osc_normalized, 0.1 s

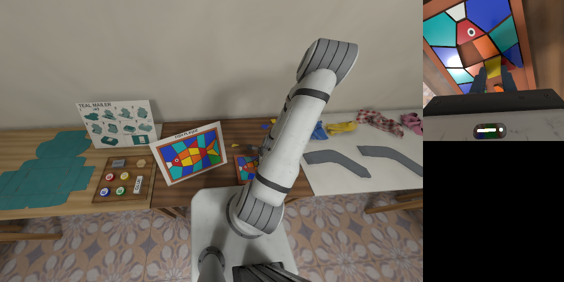R 337 -164 47, 0 1 -100, 96 -27 -1, 28. Base. Camera -5 145 820, 56 -4 -83, -8 -100 0

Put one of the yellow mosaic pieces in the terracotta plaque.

[0.001, 0.000, -0.005, 0.000, 0.000, 0.000, 0.23, 0.000, 0.000, 0.000]
